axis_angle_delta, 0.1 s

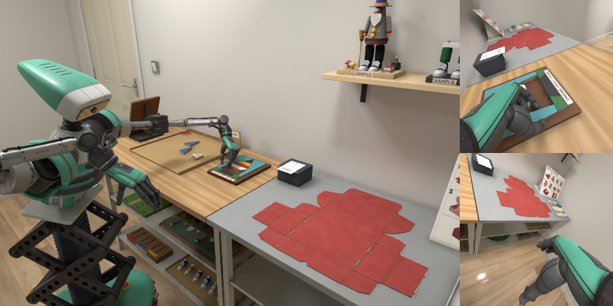R 404 -290 226, 0 0 -100, 100 0 0, 96, tips 15 -12 123, 21 106 124, 4 106 125, -13 107 122, -28 104 102. L 589 400 31, -28 -28 -92, -74 67 3, 14, tips 15 -26 124, 15 -67 125, 7 -43 69, -10 -40 60, -22 -40 54. Base. Camera 752 -1092 725, -8 92 -39, 100 8 -3

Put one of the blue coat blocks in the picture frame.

left position: 0.0 0.0 1.1; gripper: 1.5; thumb: 0.0 0.0 0.0; index: 0.0 0.0 0.0; middle: -0.1 -0.1 0.4; ring: 0.0 0.0 0.2; little: 0.1 0.0 0.3
base: 0.0 0.0 0.0
